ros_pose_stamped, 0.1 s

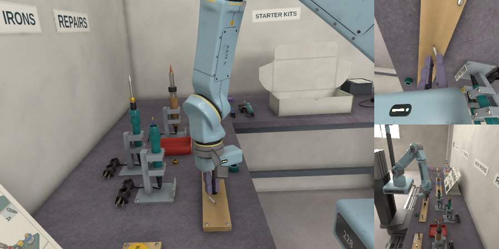R 406 -237 52, -1 1 -100, 90 44 0, 8. Base. Camera 411 347 404, 6 -95 -31, -100 -4 -7
pose: {position: {x: 0.4056, y: -0.2373, z: 0.0524}, orientation: {x: -0.528, y: -0.849, z: -0.002, w: 0.006}}
gripper: {position: 0.0082}
base: {forward: 0.0000, left: 0.0000, turn_left: 0.000}

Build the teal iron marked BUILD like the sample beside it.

pose: {position: {x: 0.4056, y: -0.2372, z: 0.0483}, orientation: {x: -0.530, y: -0.848, z: -0.001, w: 0.004}}
gripper: {position: 0.0091}
base: {forward: 0.0000, left: -0.0001, turn_left: 0.000}
